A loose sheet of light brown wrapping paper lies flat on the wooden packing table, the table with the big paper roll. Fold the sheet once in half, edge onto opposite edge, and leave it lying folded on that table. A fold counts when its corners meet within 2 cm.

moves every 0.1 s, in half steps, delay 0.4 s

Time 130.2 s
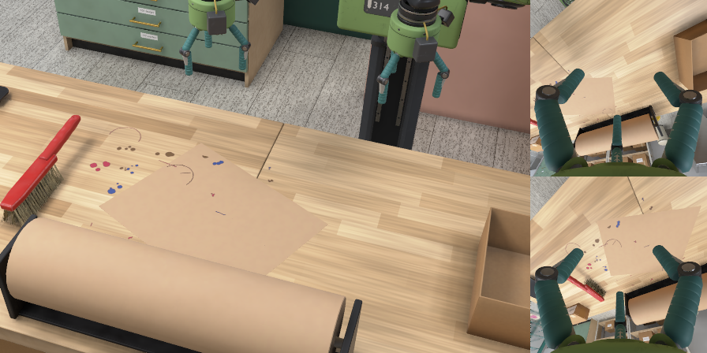C542 R482690541500600500595500469102e469646608 L567685515500600500595500469102e633641535

hold
R495514496500508500500
R486534493500522500489
R473562484500546500500
R461584475500570500484
R454594472500584500500
R454596472500588500482
R457592473500586500500e499528479
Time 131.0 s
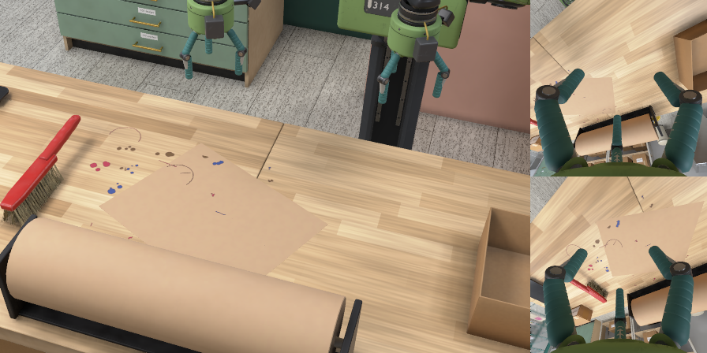C542 R480694540500600500591500459091e469647608 L568685515500600500595500469102e633641535

R458590475500586500483e502526477
R458590475498586501500
R458594475498586501493
R461596475498580501500
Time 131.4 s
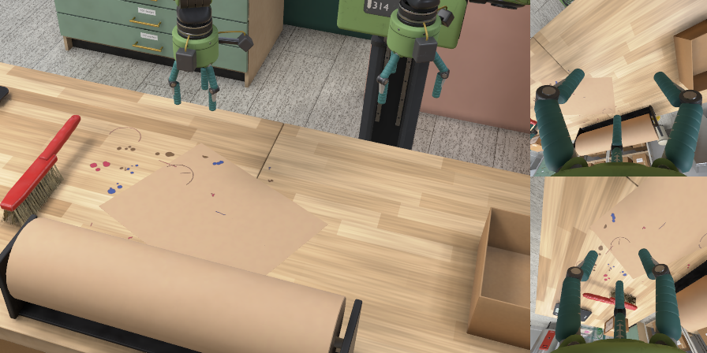C542 R473710535500600500562500421064e468653605 L567685515500600500595500469102e633641535

R462598477500572500500
R467594481500560500500
R472586482498550501500
R480576487498538501500
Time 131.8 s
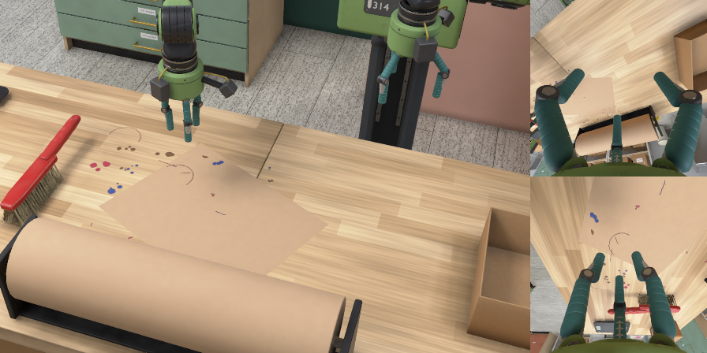C542 R466725531500600500517500401046e469659600 L568685515500600500595500469102e633641535

R484564489498528501500
R490546495
R493526497500508500500
hold
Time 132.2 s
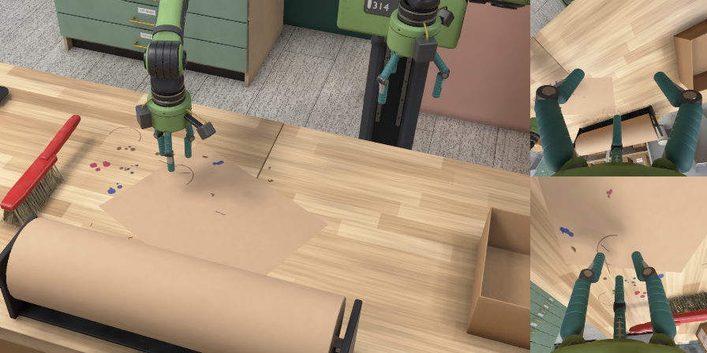C542 R461740528500600500485500401046e470666595 L567685515500600500595500469102e633641535

hold
hold
R502516499 L487514506504494502500
R502530499 L471528511509490506500
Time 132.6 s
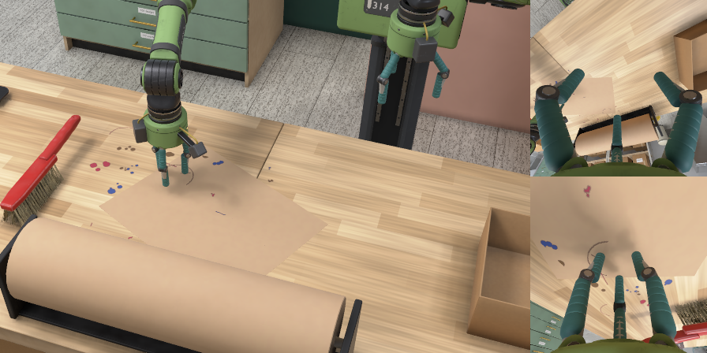C542 R459747527500600500477500403046e471669593 L567685515500600500595500469102e633641535

R502538499 L456546514513484509500
R500532500 L450556511516482511500
R500518500 L448568507518478513500
R502516503 L446578504519476514500
R516516514502496499500 L439588501521472515500
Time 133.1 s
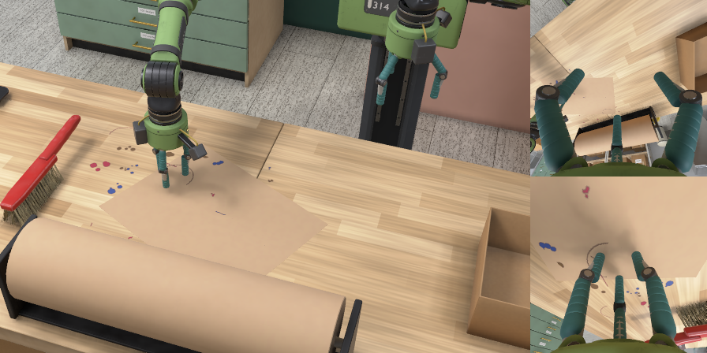C542 R459749527500600500477500403046e471671592 L565688516498600503596503473102e632643534

R533516526502494499500 L436594500521472515500e478560483
R556516543502490499500 L435596502524470515500e474562486
R571516555500488500500 L433598503522470517500e474562488
R582516566502486499497 L430596502522470517500
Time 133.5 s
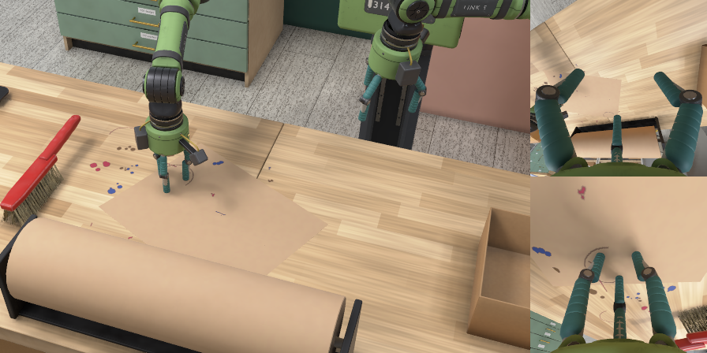C542 R459750527500600499477499403047e471672592 L557699517490599512598512486102e628651531

R588516572502486499509 L428594503522472517500
R588516572503486498500 L428588503521472515500
R585516569503486498500e481506541 L429582505520474516500
R572514561502488496500e482520538 L430570509519476514500
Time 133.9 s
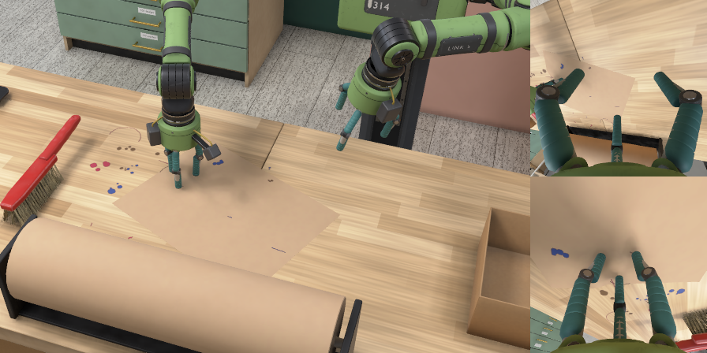C542 R468751533499600499483499401046e467668599 L546715518479595522598521505102e623662528

R558512551501490497500 L431558511516478514500
R537498536 L430544516514480510500
R517484523501496497500 L429534522513482509500
R496476512495498489500 L433524526512484507500
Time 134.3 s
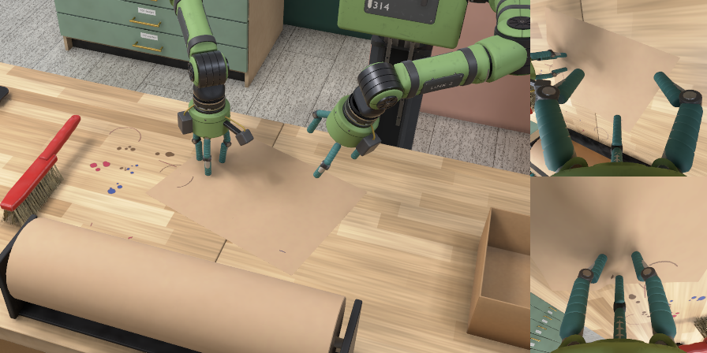C542 R482751543499600499491499400046e464667606 L534729519467589530593527523102e617674528

R482472505487500480500 L440518529510486508500
R475478506482500471500 L446512530507488507500
R472482508480500468500 L448512531507490507500
R470486509478500466500 L447512532507490507500e466510514
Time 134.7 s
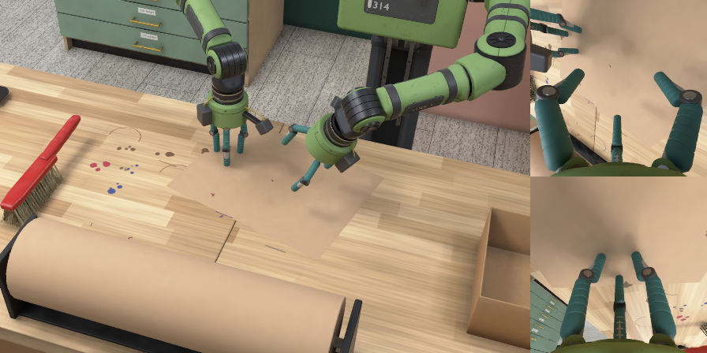C542 R488750548500600499495499400046e462668610 L522737522458584533588530536102e609681531

R467488512480500465500 L446514534509490506500
R464488511477500465500 L443516537509490506500
R461486513476500463500 L442516539508490505500
R461486513476500463500 L447520536505492504500
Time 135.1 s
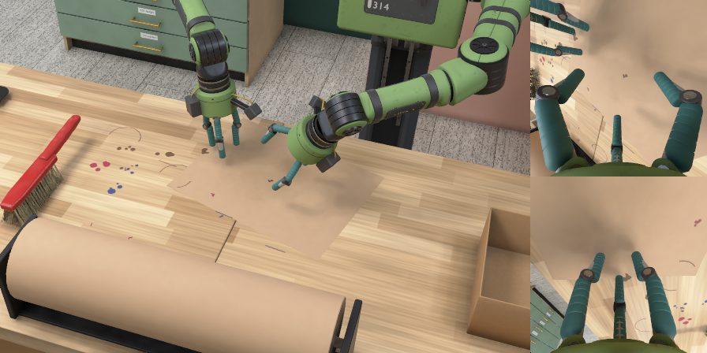C542 R484746550516598489494490401046e459671622 L513739527452581534584532543102e604684533

R463488512477500465500 L456524531504494502500
R469490510480500468500 L471532521502496503500
R475494509482500471500 L481536512
R482494505485500476500 L490534506
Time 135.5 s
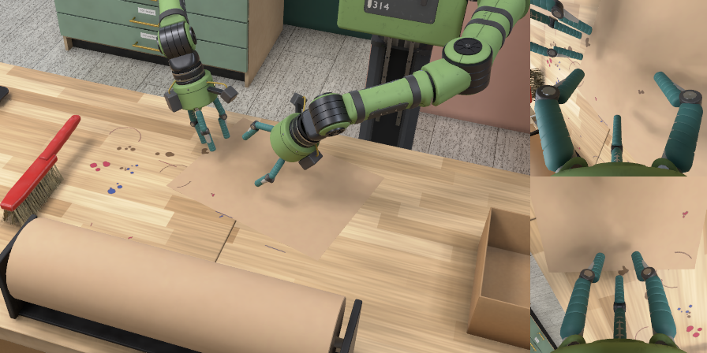C542 R478743552535591477491479403046e458674633 L504742533448578535581532550102e597686537

R486496504485500481500 L495526503
R490498504489500483500 L498516501
R494502502490500485500 L501514502499500498495
R496508498491500487500 L502514499
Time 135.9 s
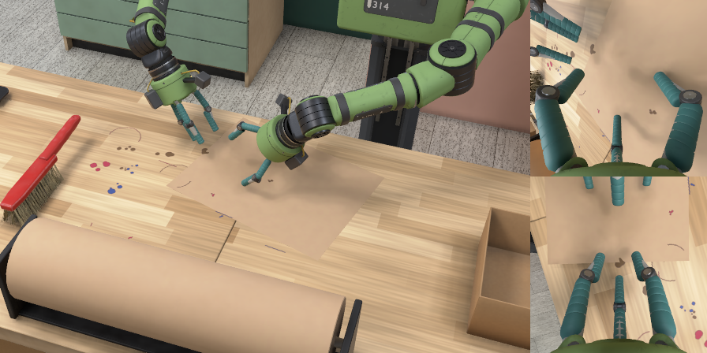C542 R473742553551579467486470406046e458677638 L498747536446576535579532552102e594690540

R498514494494500490500 L503512498502500499490
R503516493495500492500 L507510496502500499490
R506516494 L510510496
R507512496498500497500 L508508497500502500496
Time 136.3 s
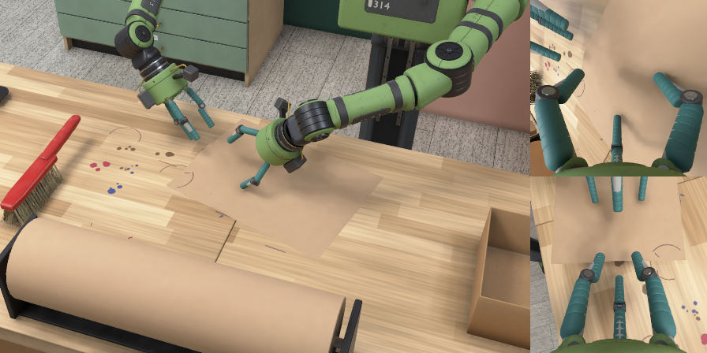C542 R472741554559571462483465408046e458678638 L498748537446577534579533552100e593691540

hold
hold
hold
hold
